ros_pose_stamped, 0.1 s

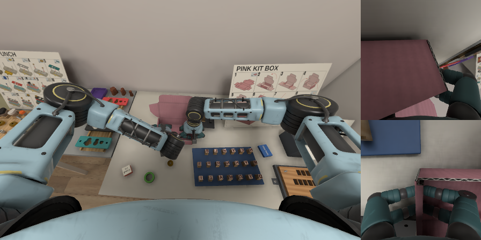R 411 -56 -8, 0 0 -100, 0 100 0, 0, tips 19 -8 106, 19 9 106, -19 8 106, -19 -9 106. L 431 117 36, 67 41 -61, -26 91 33, 6, tips 19 11 107, 19 -11 106, -19 -11 106, -19 11 107. Base. Head 0 56. Camera 122 0 566, 56 0 -83, 0 -100 0
right_pose: {position: {x: 0.4106, y: -0.0565, z: -0.0084}, orientation: {x: -0.001, y: -1.000, z: -0.002, w: 0.000}}
right_gripper: {position: 0.0004}
right_thumb: {thumb_x: 0.0186, thumb_y: -0.0080, thumb_z: 0.1063}
right_index: {index_x: 0.0186, index_y: 0.0086, index_z: 0.1058}
right_middle: {middle_x: -0.0186, middle_y: 0.0081, middle_z: 0.1057}
right_ring: {ring_x: -0.0186, ring_y: -0.0085, ring_z: 0.1059}
left_pose: {position: {x: 0.4307, y: 0.1171, z: 0.0357}, orientation: {x: -0.053, y: 0.897, z: 0.206, w: 0.388}}
left_gripper: {position: 0.0056}
left_thumb: {thumb_x: 0.0186, thumb_y: 0.0107, thumb_z: 0.1066}
left_index: {index_x: 0.0186, index_y: -0.0111, index_z: 0.1057}
left_middle: {middle_x: -0.0186, middle_y: -0.0114, middle_z: 0.1063}
left_ring: {ring_x: -0.0186, ring_y: 0.0106, ring_z: 0.1067}
base: {forward: 0.0000, left: 0.0000, turn_left: 0.000}
head: {pan: -0.001, tilt: 0.976}

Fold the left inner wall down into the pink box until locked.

right_pose: {position: {x: 0.4099, y: -0.0573, z: -0.0168}, orientation: {x: 0.000, y: -1.000, z: 0.001, w: 0.002}}
right_gripper: {position: 0.0000}
right_thumb: {thumb_x: 0.0185, thumb_y: -0.0039, thumb_z: 0.1046}
right_index: {index_x: 0.0186, index_y: 0.0023, index_z: 0.1030}
right_middle: {middle_x: -0.0186, middle_y: 0.0011, middle_z: 0.1024}
right_ring: {ring_x: -0.0186, ring_y: -0.0013, ring_z: 0.1027}
left_pose: {position: {x: 0.4330, y: 0.1178, z: 0.0396}, orientation: {x: -0.060, y: 0.872, z: 0.226, w: 0.430}}
left_gripper: {position: 0.0043}
left_thumb: {thumb_x: 0.0186, thumb_y: 0.0095, thumb_z: 0.1063}
left_index: {index_x: 0.0186, index_y: -0.0108, index_z: 0.1055}
left_middle: {middle_x: -0.0186, middle_y: -0.0097, middle_z: 0.1049}
left_ring: {ring_x: -0.0186, ring_y: 0.0091, ring_z: 0.1065}
head: {pan: -0.001, tilt: 0.974}
